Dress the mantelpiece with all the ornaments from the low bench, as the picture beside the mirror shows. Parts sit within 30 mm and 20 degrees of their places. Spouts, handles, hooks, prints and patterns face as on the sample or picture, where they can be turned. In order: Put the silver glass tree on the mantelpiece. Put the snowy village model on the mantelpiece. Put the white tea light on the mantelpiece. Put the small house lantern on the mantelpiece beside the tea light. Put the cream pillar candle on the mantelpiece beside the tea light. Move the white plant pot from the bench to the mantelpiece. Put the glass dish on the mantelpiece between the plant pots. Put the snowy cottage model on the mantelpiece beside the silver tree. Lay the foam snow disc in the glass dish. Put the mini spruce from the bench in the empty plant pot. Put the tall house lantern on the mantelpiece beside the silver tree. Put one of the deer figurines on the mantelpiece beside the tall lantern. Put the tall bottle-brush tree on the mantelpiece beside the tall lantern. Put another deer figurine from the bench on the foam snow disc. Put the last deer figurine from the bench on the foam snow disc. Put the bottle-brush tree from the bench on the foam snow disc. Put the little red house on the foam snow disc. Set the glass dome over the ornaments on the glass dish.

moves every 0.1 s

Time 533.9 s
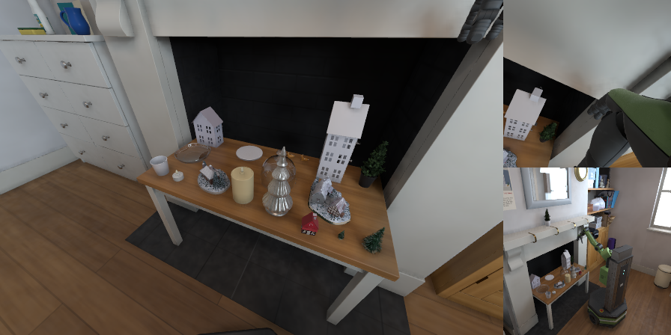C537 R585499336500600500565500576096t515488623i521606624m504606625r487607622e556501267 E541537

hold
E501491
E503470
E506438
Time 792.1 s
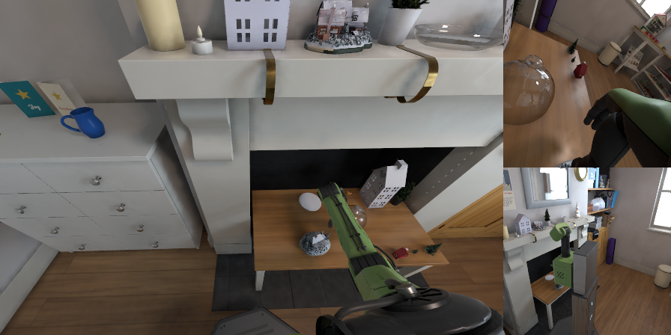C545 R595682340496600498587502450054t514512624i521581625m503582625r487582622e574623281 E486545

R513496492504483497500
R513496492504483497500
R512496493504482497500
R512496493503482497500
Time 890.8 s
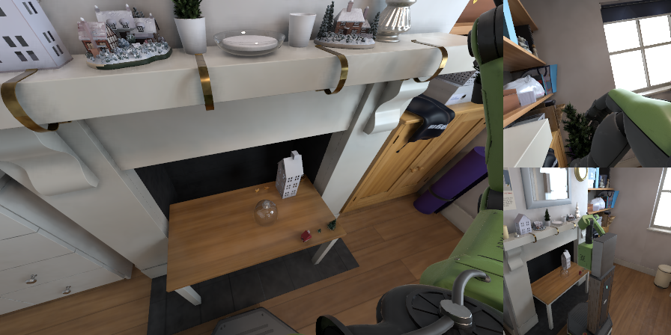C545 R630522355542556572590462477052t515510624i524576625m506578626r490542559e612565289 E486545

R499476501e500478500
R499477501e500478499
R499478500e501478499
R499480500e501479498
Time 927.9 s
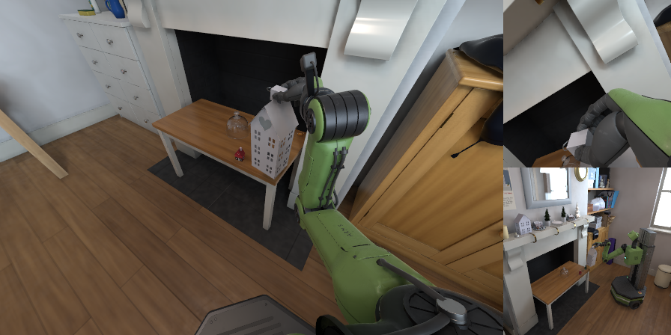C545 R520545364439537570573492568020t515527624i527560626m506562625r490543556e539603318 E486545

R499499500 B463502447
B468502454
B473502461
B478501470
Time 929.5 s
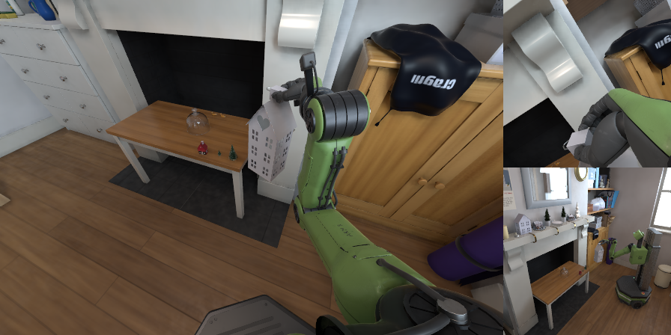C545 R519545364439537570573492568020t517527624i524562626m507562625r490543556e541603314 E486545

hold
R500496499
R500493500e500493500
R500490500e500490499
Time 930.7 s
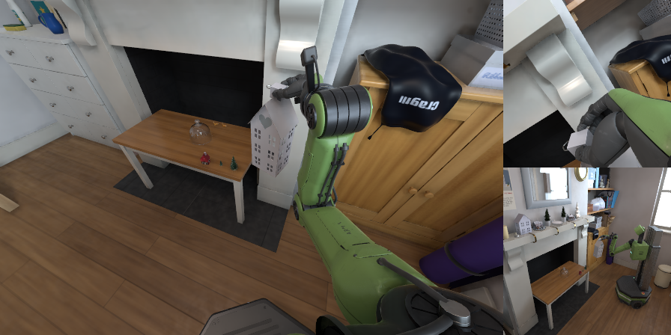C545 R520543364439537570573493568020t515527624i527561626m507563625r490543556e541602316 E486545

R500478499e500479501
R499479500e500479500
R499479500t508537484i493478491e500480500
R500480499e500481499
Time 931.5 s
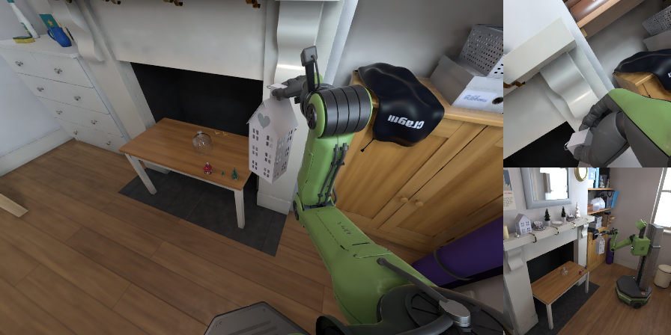C545 R519543364439537570573492568020t517527624i524561626m507562624r490543556e541602316 E486545

R500479500e500479500
R500480499e500480500
R499480499e499480500
R499479499e499480500
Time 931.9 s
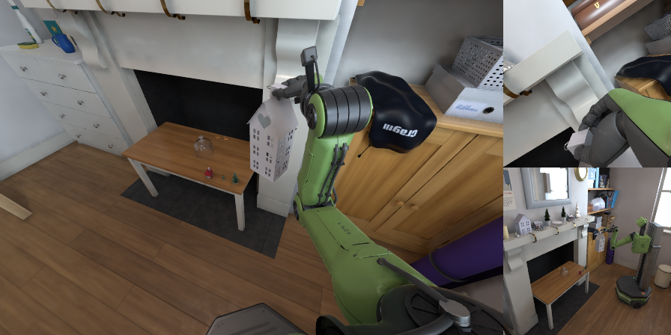C545 R519543364439537570573492568020t516527624i524561626m507562625r490543556e541602316 E486545

R500478499e499478501
R500480499e500480500
R500479500e500479501
R500480500t505537484i496478491e500481500
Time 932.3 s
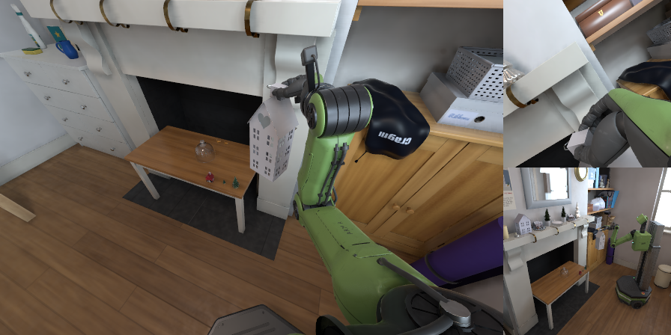C545 R520543364439537570573492568020t517527624i524561626m507562625r490543556e541602316 E486545

R499480499e500481500
R499479499e499480500
R499479499e500479500
R500478499e500478501
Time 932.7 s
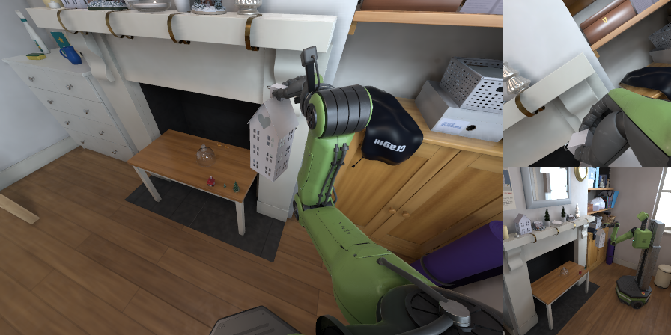C545 R519543364439537570573492568020t516527624i523561626m507562625r490543556e541602316 E486545

R500479500e500479501
R500480500e500480500
R499480499e500480500
R499478499e499479500
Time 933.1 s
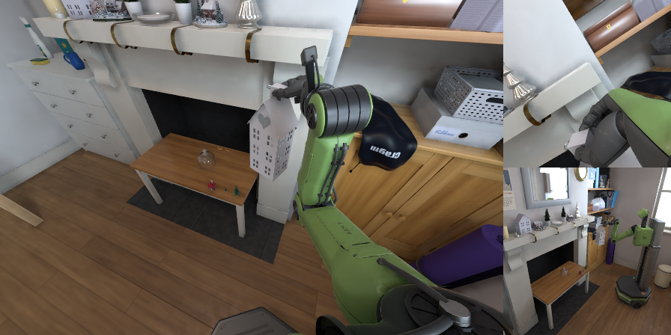C545 R519543364439537570573492568020t516527624i523561626m507562625r490543556e541602316 E486545

R500478499e500479500
R500479500e500480500
R500480500e500481500
R499479499e499480500
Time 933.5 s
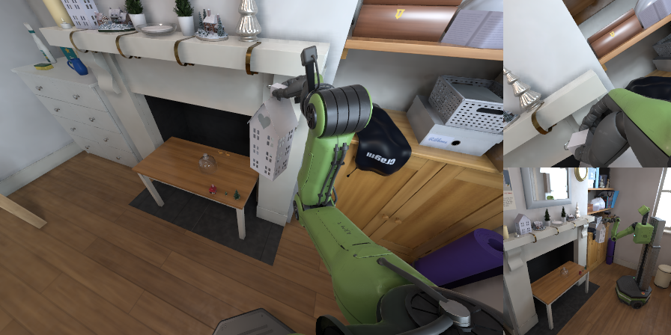C545 R520543364439537570573492568020t516527624i523561626m507562625r490543556e541602316 E486545

R499479499e500479500
R500479499e500479500
R500479499e500479500
R500478499e499478501
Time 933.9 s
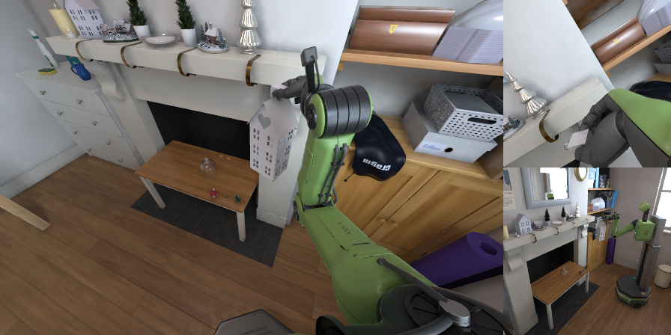C545 R520543364439537570573492568020t516527624i523561626m507562625r490543556e541603315 E486545

R499479499e499480500
R499481500e500482499
R500484500e501484497
R500487499e502487497
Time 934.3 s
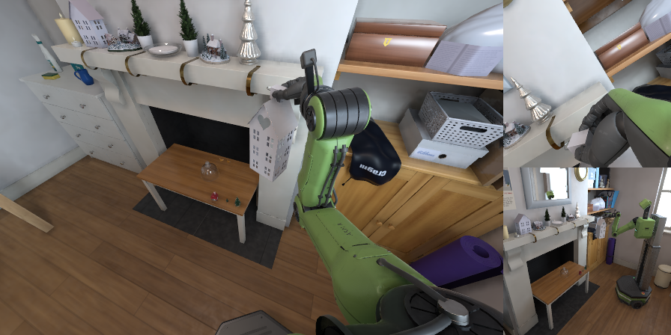C545 R520545364439537570573492568020t516527624i523561626m507562625r490543556e541603315 E486545

R500490499e500490498
R499493499e500494500
hold
hold
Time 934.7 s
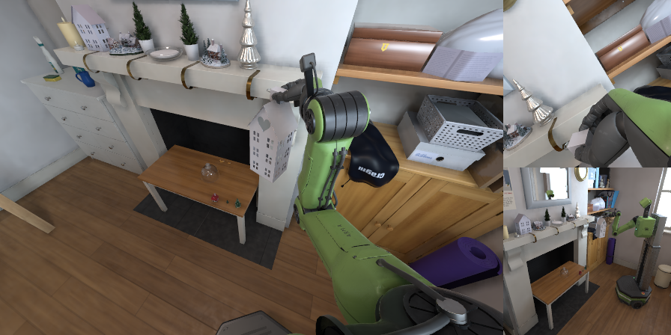C545 R519545364439537570573492568020t516527624i523561626m507562625r490543556e541603314 E486545

hold
R500498500
hold
hold
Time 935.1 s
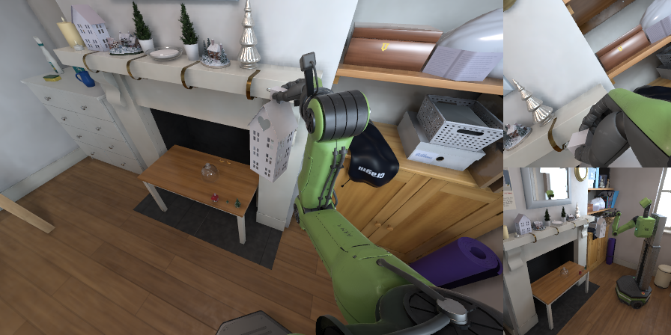C545 R519545364439537570573492568020t515527624i523561626m507562625r490543556e541603314 E486545

R500494499e499494501
R500486499e499487501
R499479499e499479502
R499476499e498476503
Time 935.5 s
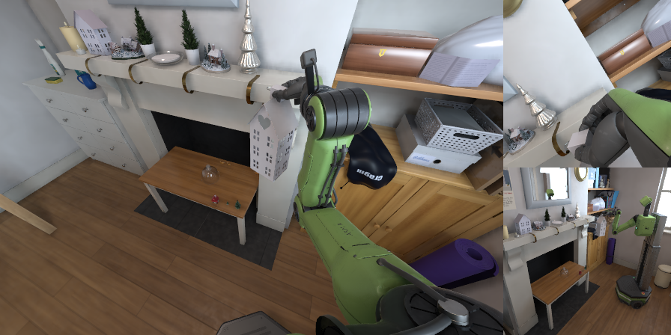C545 R519544364439537570573492568020t515527624i523561626m507562625r490543556e541603315 E486545

R499476499e498476503
R500480499e500480500
R500488499e502488495
hold
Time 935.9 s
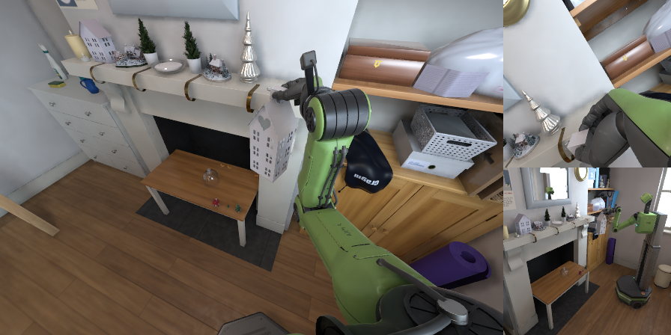C545 R520545364439537570573492568020t515527624i523561626m507562625r490543556e541603315 E486545

hold
hold
hold
hold
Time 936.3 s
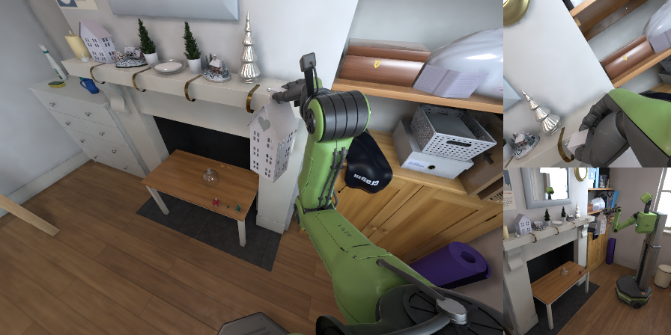C545 R520545364439537570573492568020t515527624i523561626m507562625r490543556e541603314 E486545

R499490507500499498500
R498480515500499496500
R497470522500498494500
R497463526499498493500t505537484i497479491
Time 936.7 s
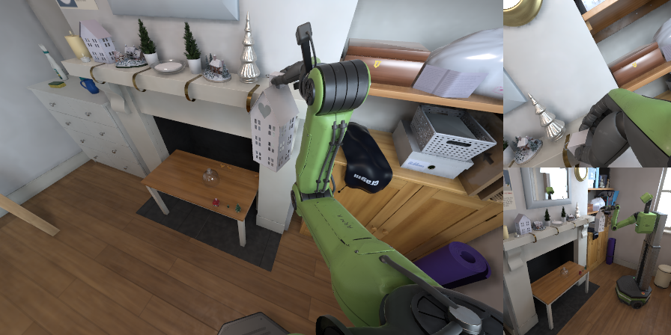C545 R519536371440542568571488569020t516527624i523561626m507562625r490543556e539595319 E486545

R498457527498498493500
R498455527496498494500
R498455525495498496500
R499454522494498498500
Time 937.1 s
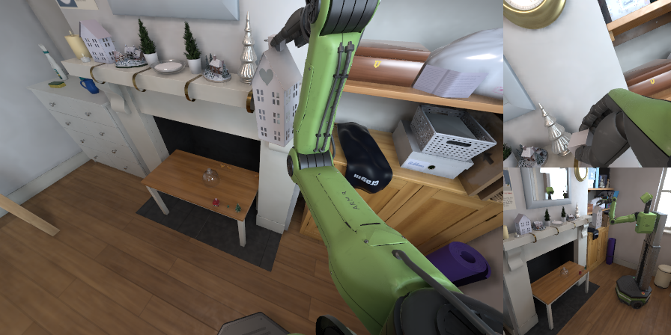C545 R518517383442551563567487573020t515527624i523561626m507562625r490543556e534573328 E486545

R501454519493499500500
R502454516493500501500
R505455513493500503500
R507457512494501504500
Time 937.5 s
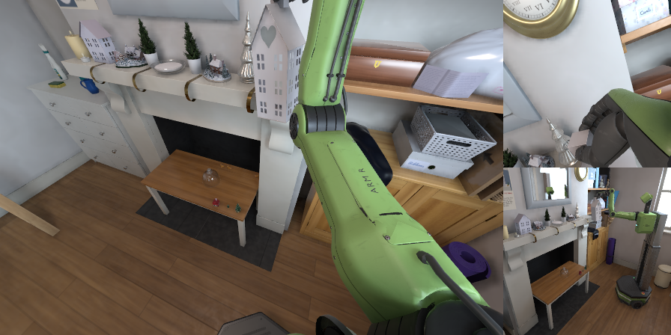C545 R518498390440557556567497574020t514527624i523561626m507562625r490543556e533548330 E486545

R508459515497501504500
R509463521500502505500
R510471530504502504500
R512480538507502503500
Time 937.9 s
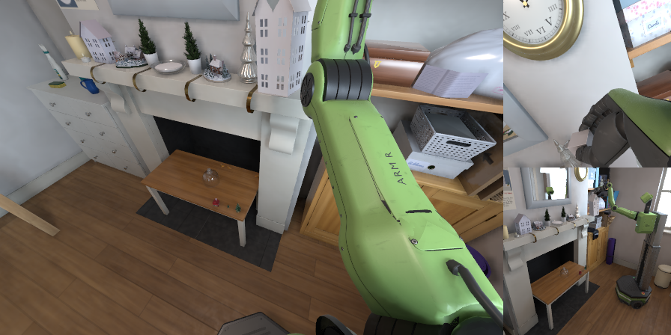C545 R522484401438553558568500573020t514527624i523561626m507562625r490543556e534529327 E486545

R513491543507502501500
R513499544506502500500
R512505539505502500500
R511509534
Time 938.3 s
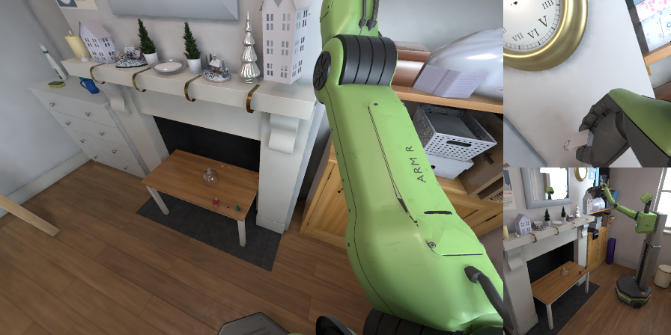C545 R526484419439548563569495572020t514527624i523561626m507563625r490543556e538522324 E486545

R510512527503501501500
R508513520
R505509511501501500500
R502503503
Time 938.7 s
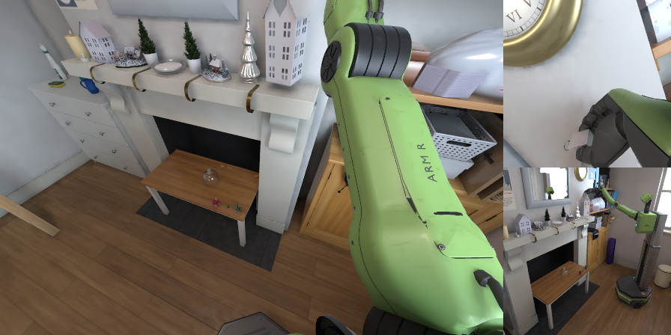C545 R529488427439547564570493571020t514527624i523561626m507563625r490543556e540518323 E486545

Rt508537485i497480492m499485493
hold
hold
R501499499
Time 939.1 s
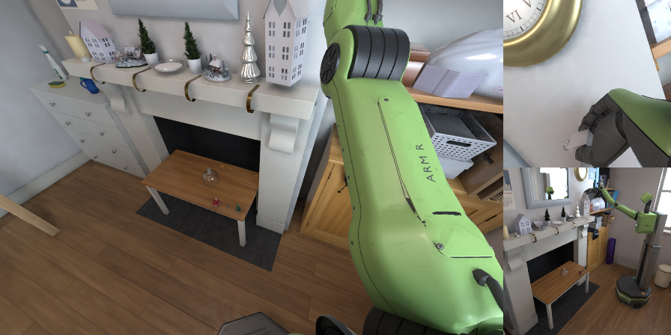C545 R529489427440547565570493571020t514527624i524561626m507562625r490543556e540519323 E486545

hold
R501498499
Rt508537484
R500498498
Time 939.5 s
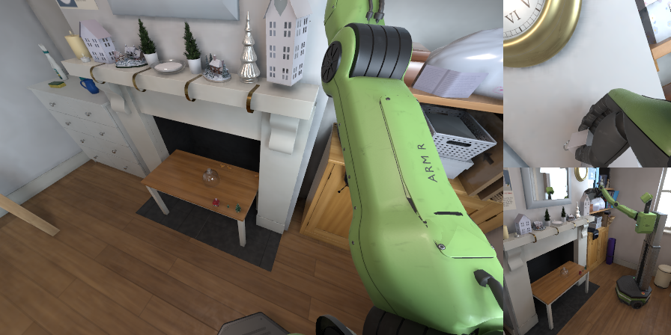C545 R529488427440547565570493571020t515527624i524561626m507562625r490543556e540519323 E486545

hold
hold
R494502496
R488506493501500501500
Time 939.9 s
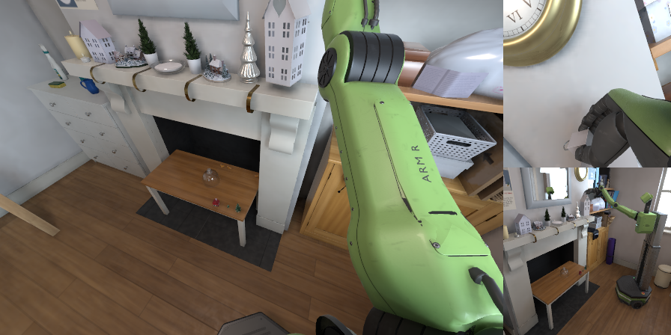C545 R528489426440546565571493571020t515527624i524561626m507562625r490543556e539521324 E486545

R487509493
R490510495
R495507496
R499505497
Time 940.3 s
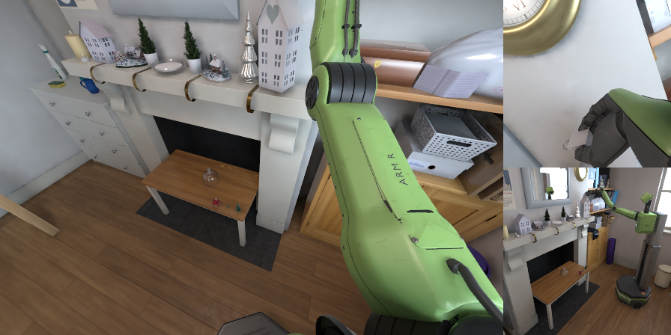C545 R525493424440546565571493570020t515527624i524561626m507562625r490543556e537531327 E486545

R501505498500500500500
R501504499
R500503500
hold
